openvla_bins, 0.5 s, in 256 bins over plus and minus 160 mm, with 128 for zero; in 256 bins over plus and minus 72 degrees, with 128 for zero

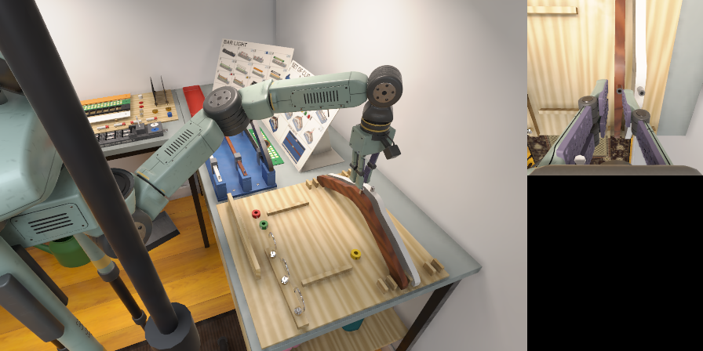R 255 5 764, 2 77 63, 94 -23 24, 17. Base. Camera 681, -3 -77 -63

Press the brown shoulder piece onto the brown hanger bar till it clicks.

133 134 130 128 128 128 37 128 128 128
